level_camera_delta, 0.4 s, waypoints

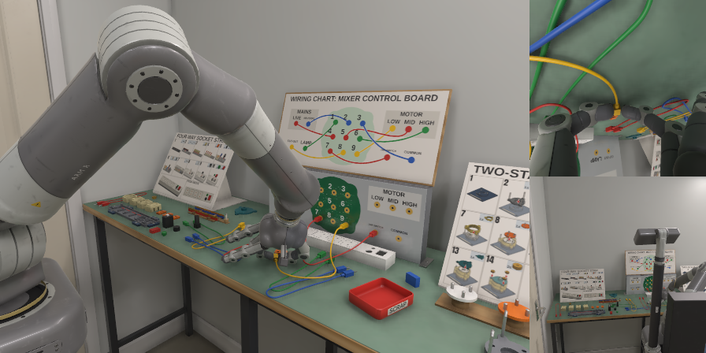R 25 406 839, -13 83 55, -99 -16 2, 10, tips 0 -18 158, 30 125 157, 0 16 160, -30 125 157. Base. Camera 416, 0 22 98, 100 1 0

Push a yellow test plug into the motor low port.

R500500499500499499490t500503498i500498502m500493498r500497502
